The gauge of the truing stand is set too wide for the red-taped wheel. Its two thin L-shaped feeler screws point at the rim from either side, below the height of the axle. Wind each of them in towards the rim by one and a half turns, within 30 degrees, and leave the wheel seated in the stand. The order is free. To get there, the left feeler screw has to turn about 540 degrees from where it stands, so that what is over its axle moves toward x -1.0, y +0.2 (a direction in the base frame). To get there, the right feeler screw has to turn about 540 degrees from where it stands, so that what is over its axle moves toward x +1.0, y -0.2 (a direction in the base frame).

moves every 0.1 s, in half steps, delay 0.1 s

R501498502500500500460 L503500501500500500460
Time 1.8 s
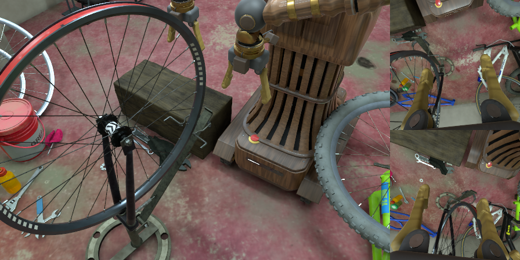C548 R487654482500600500583500445100e504526501 L528648416500600500583500445100e598567399

R499506498498500496460 L498510501505496504460
R494518489496498489460 L492528502512492509460
R489534479492498481460 L487550500520486516460
R481548469488498474460 L482568501527480520460
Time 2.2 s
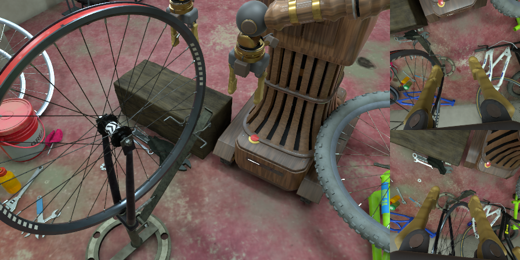C548 R486657481505600498583495445044e498529502 L526652416496600506585506448039e599571397

R477556462486498469460 L481578499530476522461
R474562460482500467470 L481584499531474524500
R472562461481502465500 L480586497531472524500
R470562462479504466500 L480586497530470522500
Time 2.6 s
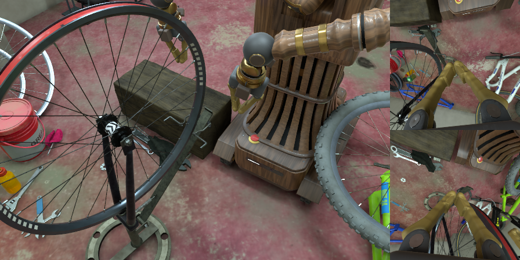C548 R482667474524597490581475447000e479543509 L523665415482596521589525463000e604584392

R470562462477506467500 L480586497531470520500
R469560464476506468500 L479584500531468520500
R470556466474508469500 L479584500529468520500
R471554468475510470500 L479582503529468520500
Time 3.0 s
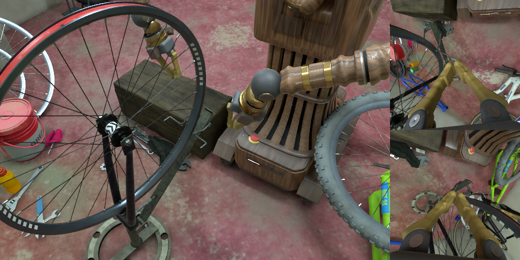C548 R478677467541588477572453449000e466562519 L519679415467588533590540485000e607599390

R472550470473510471500 L480580504529468520500
R470548471473510471500 L478578505529466520500
R472542474471512472500 L477574508528466521500
R473540476471512475500 L474572512528466521500
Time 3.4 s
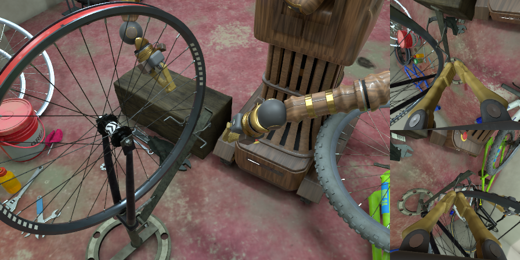C548 R473685462554576463560435454000e460582526 L515693415450577539586551509000e611615392

R476536477469512476500 L474568514526468522500
R479532477469512476500 L470564516527468524500
R481530481467512477500 L469558519527468524500
R483526482467512477500 L469554522525468525500
